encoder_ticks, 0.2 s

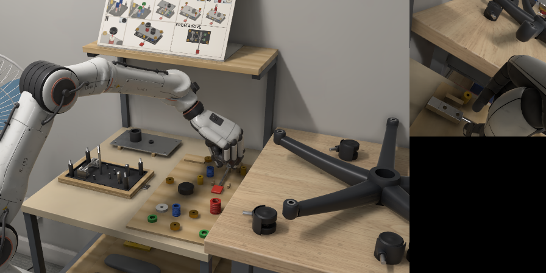R joints 13 31 81 -61 65 79, 730 -277 52, 16 -3 -99, 9 -99 4, 10, tips 21 44 177, 22 89 178, 9 62 106, -14 57 94, -30 56 84. Torso joints 342. Base. Camera -494 -786 785, 81 39 -44, 43 -90 1
2197,2400,2964,1352,2782,2942,10,21,44,177,22,89,178,9,62,106,-14,57,94,-30,56,84,342,0,0,2048

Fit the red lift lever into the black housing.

2192,2423,2952,1339,2801,2949,10,22,44,177,22,89,178,9,62,106,-14,57,94,-30,55,85,342,0,0,2048
